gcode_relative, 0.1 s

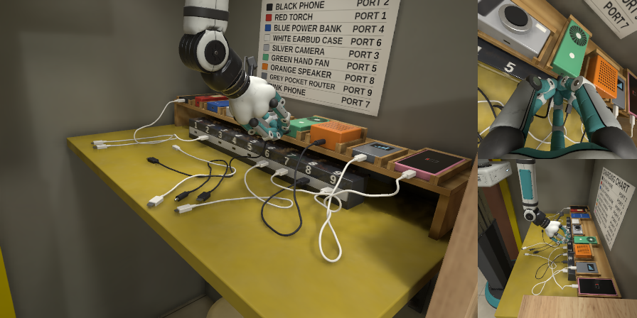R 563 -191 120, 77 -5 -64, -26 -94 -24, 8, tips 0 -12 145, 9 -4 144, 7 9 145, -6 11 145, -10 -5 144. Base. Camera 27 -681 300, 62 71 -34, 77 -64 5

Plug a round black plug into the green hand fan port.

G91 G1 X0.6 Y-0.2 Z0.1 A0.0 B0.0 C0.0 S0.0
